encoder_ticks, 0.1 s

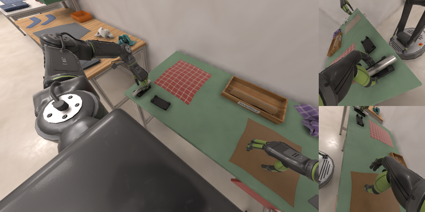R joints 68 78 -83 125 90 -44 -20, 369 -225 954, 1 0 -100, 47 88 1, 56, tips 15 11 124, 24 82 125, 6 82 125, -10 40 66, -22 40 60. L joints 88 77 -116 75 137 -70 -109, 374 457 891, 0 0 -100, -2 100 0, 44, tips 15 -17 124, 24 -76 125, 6 -76 125, -10 -40 66, -21 -39 59. Torso joints 474. Base. Head 40 58. Camera 75 45 1428, 40 34 -85, 64 -77 0
2821,2933,1100,3465,3069,1542,1816,56,15,11,124,24,82,125,6,82,125,-10,40,66,-22,40,60,3048,2928,726,2906,3606,1253,806,44,15,-17,124,24,-76,125,6,-76,125,-10,-40,66,-21,-39,59,474,0,0,2048,2503,2708

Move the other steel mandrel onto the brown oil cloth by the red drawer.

2822,2933,1100,3465,3070,1542,1816,56,15,11,124,24,82,125,6,83,125,-10,40,66,-22,40,60,3066,2915,681,2898,3629,1270,787,44,15,-17,125,24,-76,125,6,-75,125,-10,-39,67,-21,-39,60,473,0,0,2048,2503,2708
